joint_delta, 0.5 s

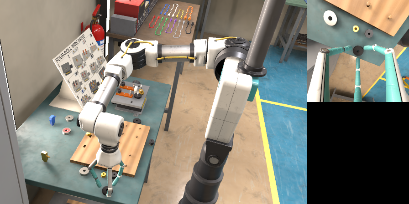R joints 82 -7 -104 84 -97 76 93, 346 215 23, 0 0 -100, -100 0 0, 45, tips 0 -29 199, 25 15 199, -25 15 200. Torso joints 426. Camera 86 879 918, 17 -80 -57, -95 -29 12

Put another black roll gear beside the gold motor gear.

R490499492493492491498501t500500500i499500500m500500500
